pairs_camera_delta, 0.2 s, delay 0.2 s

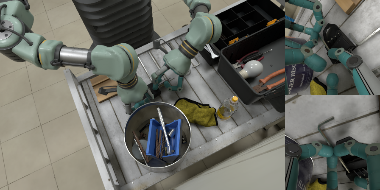R -12 34 683, 19 49 85, 45 -81 37, 0, tips 0 -8 133, 9 5 133, -6 3 133. L 48 -29 684, -58 69 44, -22 -65 73, 10, tips 0 0 147, 16 -10 108, -16 -9 108. Base. Camera 643, -12 -43 -90

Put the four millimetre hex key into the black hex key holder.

R: position x=+9 y=-5 z=+2 grip=-1 thumb thumb_x=+0 thumb_y=-4 thumb_z=-1 index index_x=+0 index_y=+0 index_z=-2 middle middle_x=-2 middle_y=+2 middle_z=-2 | L: position x=+0 y=+3 z=+12 rotation rx=+1.2 ry=+0.4 rz=-0.3 grip=+16 thumb thumb_x=+0 thumb_y=+24 thumb_z=+8 index index_x=+0 index_y=-1 index_z=+0 middle middle_x=+0 middle_y=+0 middle_z=+0 | base forward=+0 left=+0 turn_left=+0.0
